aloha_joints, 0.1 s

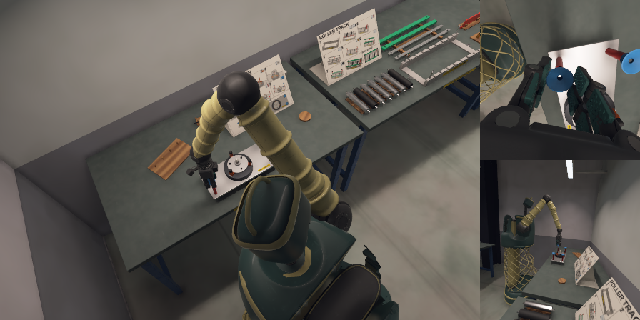R joints 147 -5 11 123 -5 -24 -33, 603 -111 1018, 1 0 -100, 75 -66 1, 36. Torso joints 707. Base. Camera -114 219 2289, 45 -33 -83, -70 -71 -11
[2.573, -0.086, 0.189, 2.145, -0.082, -0.416, -0.568, 0.32, 0.707, 0.000, 0.000, 0.000]

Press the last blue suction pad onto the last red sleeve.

[2.549, -0.091, 0.183, 2.152, -0.086, -0.387, -0.567, 0.00, 0.707, 0.000, 0.000, 0.000]
